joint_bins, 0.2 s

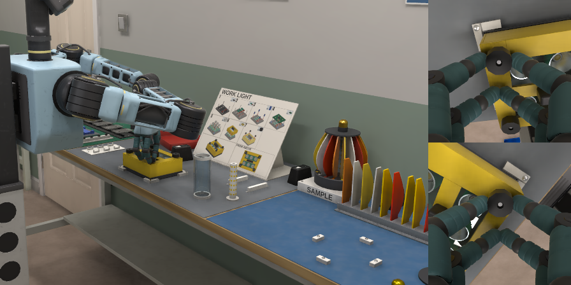R joints 73 19 -81 104 -106 97 51, 395 -3 74, 0 0 -100, -85 -53 0, 19, tips 19 -17 131, 19 18 131, -19 6 127, -19 -6 127. L joints 98 34 -107 97 -85 76 -39, 484 120 74, 1 0 -100, -17 -98 0, 19, tips 19 17 131, 19 -18 131, -19 -6 127, -19 6 127. Torso joints 652. Base. Camera -574 -1484 604, 62 74 -26, 77 -64 2

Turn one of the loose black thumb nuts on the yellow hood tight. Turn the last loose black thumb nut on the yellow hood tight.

123 125 134 121 123 132 206 8 128 128 128 128 128 128 128 128 128 128 128 128 125 130 131 124 127 131 39 9 128 128 128 128 128 128 128 128 128 128 128 128 128 128 128 128
